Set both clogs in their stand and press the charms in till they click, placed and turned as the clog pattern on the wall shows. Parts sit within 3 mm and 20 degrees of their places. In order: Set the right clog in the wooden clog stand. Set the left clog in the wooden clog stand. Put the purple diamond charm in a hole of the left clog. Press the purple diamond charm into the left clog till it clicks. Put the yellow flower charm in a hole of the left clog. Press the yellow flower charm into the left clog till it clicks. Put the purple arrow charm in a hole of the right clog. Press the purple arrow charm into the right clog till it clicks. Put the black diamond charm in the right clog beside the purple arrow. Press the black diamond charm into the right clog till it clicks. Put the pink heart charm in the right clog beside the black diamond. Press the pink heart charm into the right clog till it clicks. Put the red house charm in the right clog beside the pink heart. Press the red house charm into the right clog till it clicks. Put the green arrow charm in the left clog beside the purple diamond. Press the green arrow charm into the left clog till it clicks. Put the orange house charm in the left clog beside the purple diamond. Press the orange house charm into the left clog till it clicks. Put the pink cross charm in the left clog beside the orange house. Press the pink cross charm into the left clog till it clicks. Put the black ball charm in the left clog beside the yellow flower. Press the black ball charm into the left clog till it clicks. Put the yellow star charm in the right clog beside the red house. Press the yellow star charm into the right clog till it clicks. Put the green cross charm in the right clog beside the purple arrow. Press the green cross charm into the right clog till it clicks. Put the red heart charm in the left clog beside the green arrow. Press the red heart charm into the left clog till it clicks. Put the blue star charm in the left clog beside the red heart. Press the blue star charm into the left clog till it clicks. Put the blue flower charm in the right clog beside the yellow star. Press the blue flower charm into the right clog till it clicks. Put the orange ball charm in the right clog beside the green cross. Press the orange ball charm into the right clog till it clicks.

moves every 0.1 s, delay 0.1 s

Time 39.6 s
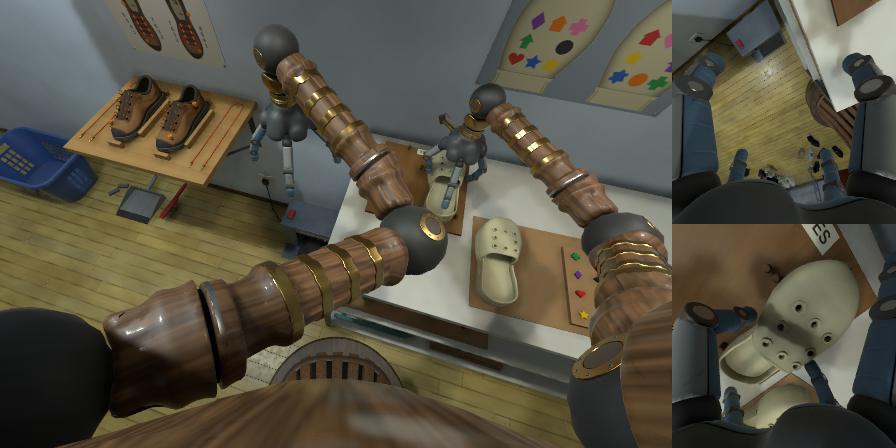C561 R595691405500600500596500471106t500437679i645500658m500563679r360500663e631621306 L474650383500600500600500496195t500610679i610500679m500390679r390500679e530605299

R504462486r495500496e512490495
R510471473r496500496e517496483
R515482461r497500497e520504471
R518492452499499501500r497500497e520510461
R520499448r496500496e519512456
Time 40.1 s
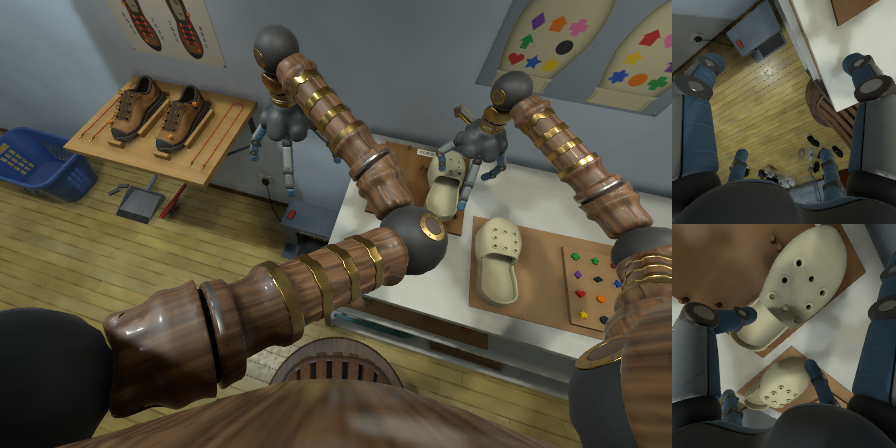C561 R600678392501600501596500471106t500437679i646500658m500563679r357500661e639620298 L474650383500600500600500496195t500610679i610500679m500390679r390500679e530605299

R520502447e517512454
R520502448r495500496e521501455
R520502449498499500500r497500497e524491455
R520502448r497500497e519494453
R520502447r499500499e512501449
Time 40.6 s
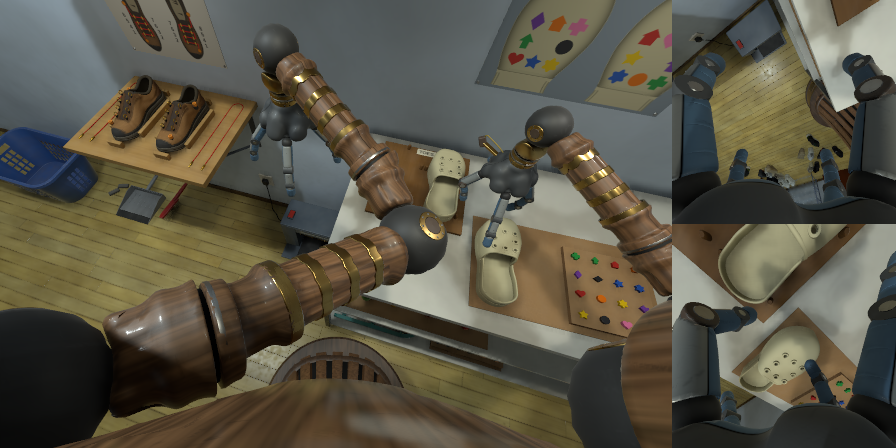C561 R611679365500600501596500473106t500437679i646500658m500563679r355500658e651622271 L474650384500600500600500496195t500610679i610500679m500390679r390500679e529605300

R519503448499499500500e514492450
R519504451e517482453
R516505459e511487461
R510508471e503497473
R505507484
